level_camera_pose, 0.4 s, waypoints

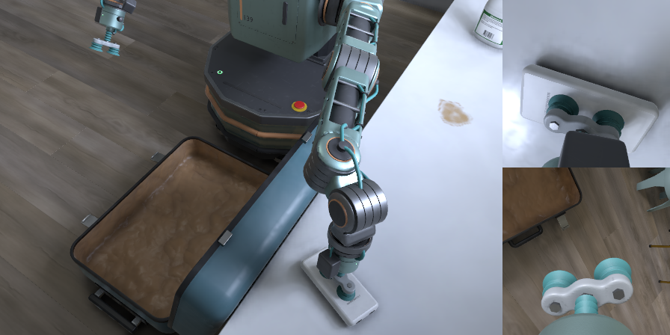R -361 610 875, -32 77 -56, -58 -62 -53, 40. L 148 709 321, -4 98 -20, -56 15 82, 0. Camera 1145, 0 77 64, 100 1 0
R410652469468577444442438447040 L537677330496598480444515582000

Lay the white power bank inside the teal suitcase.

R410653469468577445442438447040 L537659331494594466443525579000
